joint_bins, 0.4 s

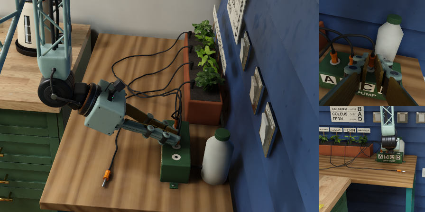R joints 12 44 139 72 -64 3, 547 -405 110, 7 -89 -46, -100 -8 0, 14. Torso joints 153. Camera -330 -349 843, 81 -2 -59, 3 -100 7

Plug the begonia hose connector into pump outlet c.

128 133 127 126 127 132 0 128
